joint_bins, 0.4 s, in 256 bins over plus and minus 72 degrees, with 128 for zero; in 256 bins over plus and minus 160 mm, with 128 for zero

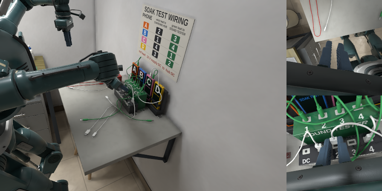R joints 99 2 -120 89 -135 65 -72, 579 32 101, 77 0 -64, 0 -100 0, 15. L joints 140 61 -108 124 -58 95 -144, 328 232 312, 7 -4 -100, -43 -90 0, 13. Torso joints 414. Base. Camera 192 -689 606, 49 68 -55, 85 -51 14

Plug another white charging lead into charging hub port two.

127 128 128 127 127 128 128 0 128 128 128 128 128 128 128 29 128 128 128 128
